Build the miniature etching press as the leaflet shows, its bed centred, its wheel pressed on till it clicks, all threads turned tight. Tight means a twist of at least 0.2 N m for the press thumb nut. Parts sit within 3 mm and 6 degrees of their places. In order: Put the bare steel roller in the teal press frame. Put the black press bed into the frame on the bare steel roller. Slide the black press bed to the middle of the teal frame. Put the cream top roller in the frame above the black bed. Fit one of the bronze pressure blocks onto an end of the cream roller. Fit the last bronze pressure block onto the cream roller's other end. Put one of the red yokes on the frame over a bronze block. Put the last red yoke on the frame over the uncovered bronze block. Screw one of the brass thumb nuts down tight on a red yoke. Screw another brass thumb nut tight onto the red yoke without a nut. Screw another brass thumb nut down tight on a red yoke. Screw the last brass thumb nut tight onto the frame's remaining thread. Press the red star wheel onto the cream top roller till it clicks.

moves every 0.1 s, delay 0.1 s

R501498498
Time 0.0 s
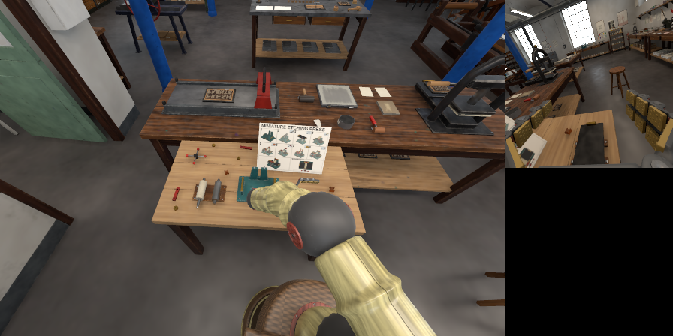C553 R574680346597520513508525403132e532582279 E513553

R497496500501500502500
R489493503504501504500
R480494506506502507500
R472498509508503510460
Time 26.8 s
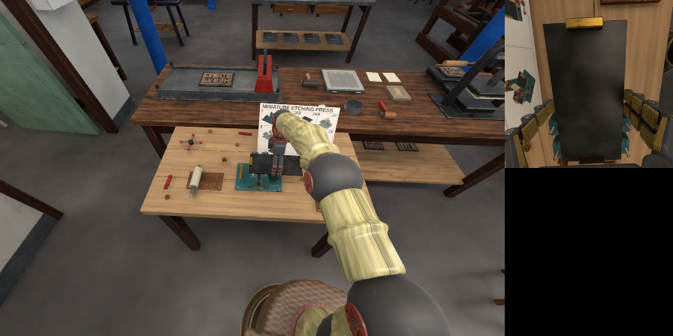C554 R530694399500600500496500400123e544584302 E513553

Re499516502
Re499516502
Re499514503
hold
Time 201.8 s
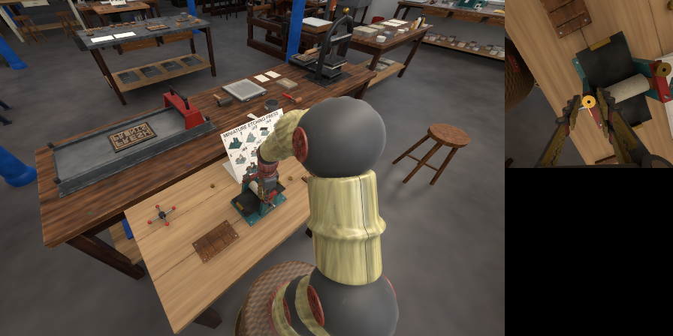C549 R515687371499600501470499595033e531543299 E471548

R501488499500502500500
R501478501501501500500
R497472508505497500500
R492473515509492501500
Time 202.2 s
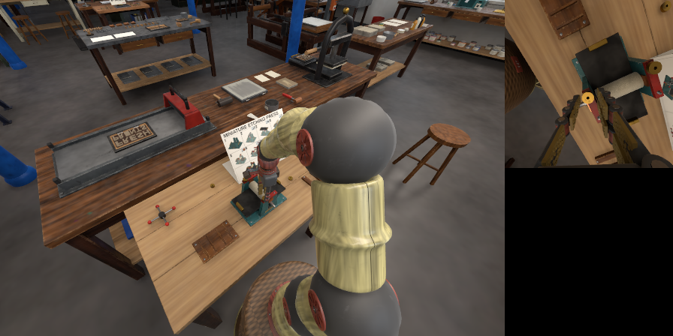C549 R515679373499600504469496595033e532540293 E471548

R488481521511489502500
R486489524512488502510
R485494524513487501500
R484495523514487500500
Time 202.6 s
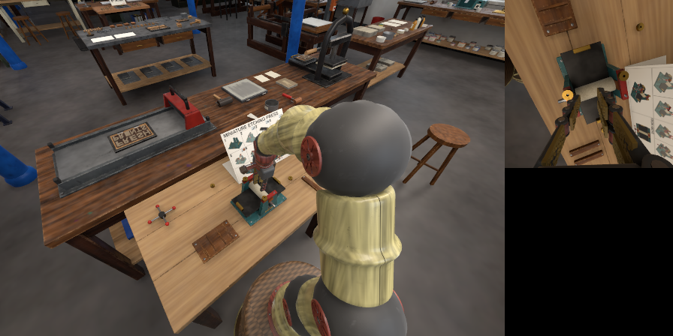C549 R508674383495598521453479586033e531540290 E471548

R483496522514487500500
R482496522513486500500
R480496522512485499500
R478497522512485499500
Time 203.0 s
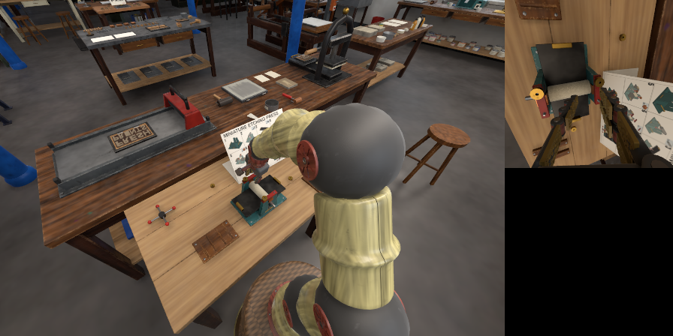C549 R500672393490592538437465569043e530541291 E471548

R476497521510484498500
R475498521509484496500
R472499521507484495500
R470503518504483495500
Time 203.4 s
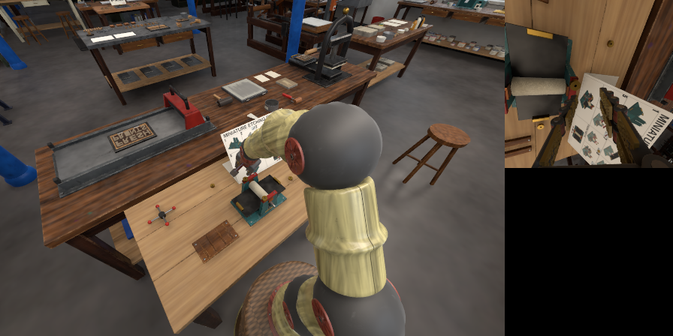C549 R489672402485587546420462547043e526543296 E471548

R469510516501483494500
R470517514499483493500
R470523512496483493500
R470527509494484493500
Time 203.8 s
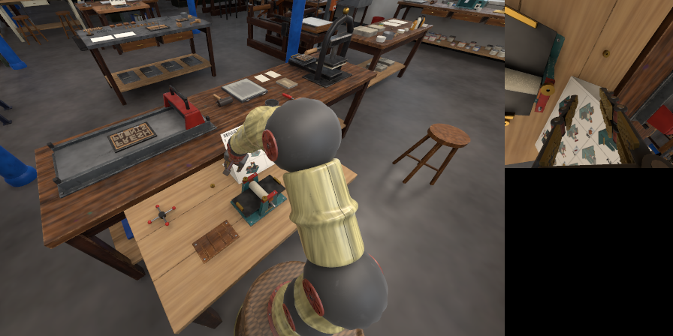C549 R475679409483590540407472525043e519549309 E471548

R471528507493485493500
R473527505492486493500
R473525504491486493500
R474525503491486493500
